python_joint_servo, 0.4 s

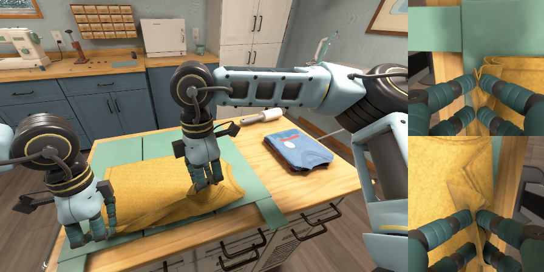R joints 119 35 -95 111 -59 97 69, 365 -98 944, -11 -5 -99, -99 -11 11, 0, tips 19 -9 129, 19 7 129, -19 10 130, -19 -6 128. L joints 137 40 -123 122 -53 77 65, 348 132 890, -13 0 -99, 99 -1 -13, 0, tips 19 9 129, 19 -7 128, -19 -8 129, -19 8 128. Torso joints 539. Base. Camera 136 -26 1253, 76 -24 -60, -30 -95 0
right.servo_j([2.068, 0.619, -1.666, 1.935, -1.036, 1.691, 1.196])
right.gripper.move(0.000)
right.move_thumb(0.019, -0.009, 0.129)
right.move_index(0.019, 0.007, 0.129)
right.move_middle(-0.019, 0.010, 0.130)
right.move_ring(-0.019, -0.006, 0.128)
left.servo_j([2.383, 0.703, -2.146, 2.126, -0.926, 1.345, 1.126])
left.gripper.move(0.000)
left.move_thumb(0.019, 0.009, 0.129)
left.move_index(0.019, -0.007, 0.128)
left.move_middle(-0.019, -0.008, 0.129)
left.move_ring(-0.019, 0.008, 0.128)
torso.move(0.539)
base.move(0.000, 0.000, 0.000)

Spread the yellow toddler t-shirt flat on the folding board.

right.servo_j([2.058, 0.687, -1.656, 2.014, -0.902, 1.657, 1.383])
right.move_thumb(0.019, 0.003, 0.124)
right.move_index(0.019, -0.011, 0.120)
right.move_middle(-0.019, -0.011, 0.119)
right.move_ring(-0.019, 0.010, 0.119)
left.servo_j([2.341, 0.687, -2.139, 2.071, -0.847, 1.403, 1.096])
left.move_thumb(0.019, -0.003, 0.124)
left.move_index(0.019, 0.009, 0.120)
left.move_middle(-0.019, 0.009, 0.120)
left.move_ring(-0.019, -0.009, 0.119)
